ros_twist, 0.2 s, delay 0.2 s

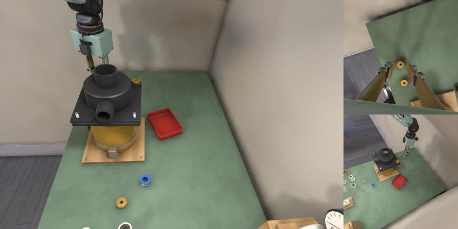R 985 -393 41, 0 0 -100, -43 -90 0, 44. Camera 250 -584 581, 70 -14 -70, -10 -99 9

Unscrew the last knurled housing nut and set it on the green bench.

twist: {linear: {x: -0.031, y: -0.024, z: 0.203}, angular: {x: 0.02, y: 0.04, z: -1.51}}
gripper: {position: 0.034}
